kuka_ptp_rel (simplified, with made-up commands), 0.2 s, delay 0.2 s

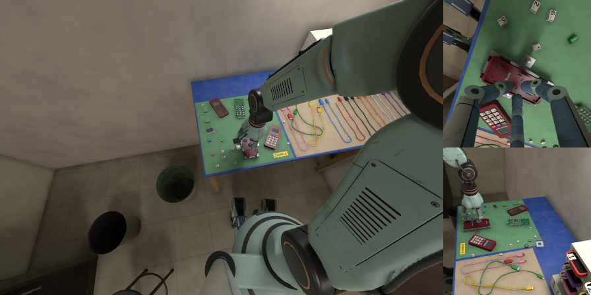R joints -17 11 129 -5 32 8, 324 108 50, 0 0 -100, 97 23 0, 15, tips 0 -16 145, 13 8 145, -13 7 145. Torso joints 217. Base. Camera 34 213 619, 41 2 -91, 5 -100 0

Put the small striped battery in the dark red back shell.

PTP_REL {A1 -0.01, A2 -0.02, A3 -0.06, A4 0.00, A5 0.08, A6 0.01}
GRIP(38.2)
SET_thumb({thumb_x 0.0, thumb_y -14.0, thumb_z 4.3})
SET_index({index_x 12.6, index_y 6.4, index_z 3.9})
SET_middle({middle_x -12.1, middle_y 7.3, middle_z 3.8})
